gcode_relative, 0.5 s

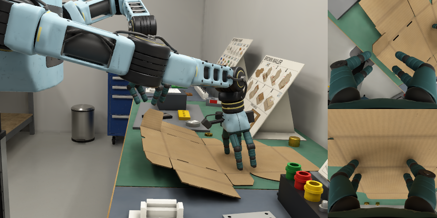R 616 -17 20, 22 1 -98, -3 100 0, 102, tips 18 -59 131, 19 60 131, -19 59 131, -19 -59 131. L 365 127 142, 11 -3 -99, 76 -64 10, 48, tips 19 34 125, 19 -30 126, -19 -30 126, -19 30 126. Base. Camera 314 -926 357, 9 97 -22, 100 -8 4

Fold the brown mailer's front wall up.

T1 G91 G1 X0.0 Y0.0 Z0.0 A0.0 B0.0 C0.0 S86.3
T2 G91 G1 X-6.3 Y-17.9 Z-8.1 A-2.5 B-1.3 C20.1 S48.3
T2 M100 (thumb) 0.0 -2.4 -4.5
T2 M100 (index) 0.0 1.1 -4.7
T2 M100 (middle) 0.0 1.1 -4.6
T2 M100 (ring) 0.0 -1.1 -4.7
